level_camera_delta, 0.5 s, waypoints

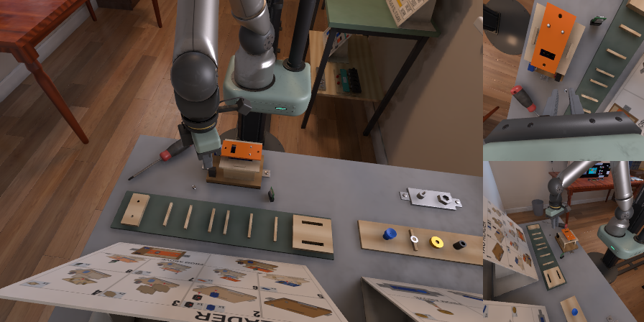R -68 488 365, 0 100 0, 34 0 -94, 20. Camera 1359, 2 80 59, 100 -3 0

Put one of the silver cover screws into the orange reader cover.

R462550483499478500500
